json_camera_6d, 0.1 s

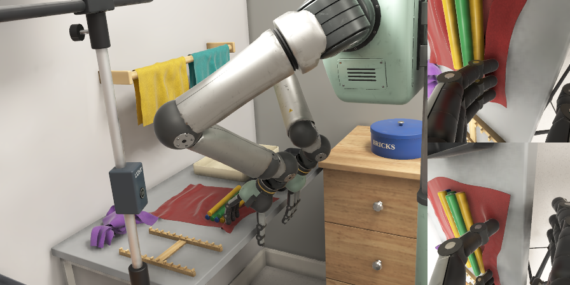R 174 171 1430, -47 67 58, 70 68 -23, 64, tips 0 -8 143, 23 74 147, 0 74 147, -23 74 147. L 65 216 1320, -47 66 58, 70 68 -21, 83, tips 0 91 136, 23 -10 147, 0 -9 147, -23 -10 147. Base. Camera 1393, -9 -95 -31
{"right": {"position": [0.174, 0.171, 1.430], "rotation": [0.544, -0.298, 0.784, 0.697, 0.681, -0.225], "gripper": 0.064, "thumb": [0.000, -0.008, 0.143], "index": [0.023, 0.074, 0.147], "middle": [0.000, 0.074, 0.147], "ring": [-0.023, 0.074, 0.147]}, "left": {"position": [0.065, 0.216, 1.320], "rotation": [0.540, -0.307, 0.783, 0.699, 0.682, -0.215], "gripper": 0.083, "thumb": [0.000, 0.091, 0.136], "index": [0.023, -0.010, 0.147], "middle": [0.000, -0.009, 0.147], "ring": [-0.023, -0.010, 0.147]}, "base": [0.000, 0.000, 0.000]}

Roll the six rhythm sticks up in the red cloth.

{"right": {"position": [0.174, 0.175, 1.431], "rotation": [0.544, -0.298, 0.784, 0.697, 0.681, -0.224], "gripper": 0.065, "thumb": [0.000, -0.009, 0.143], "index": [0.023, 0.073, 0.147], "middle": [0.000, 0.073, 0.147], "ring": [-0.023, 0.075, 0.147]}, "left": {"position": [0.065, 0.220, 1.321], "rotation": [0.540, -0.308, 0.784, 0.700, 0.682, -0.214], "gripper": 0.083, "thumb": [0.000, 0.092, 0.137], "index": [0.023, -0.010, 0.147], "middle": [0.000, -0.009, 0.147], "ring": [-0.023, -0.010, 0.147]}, "base": [0.000, 0.000, 0.000]}
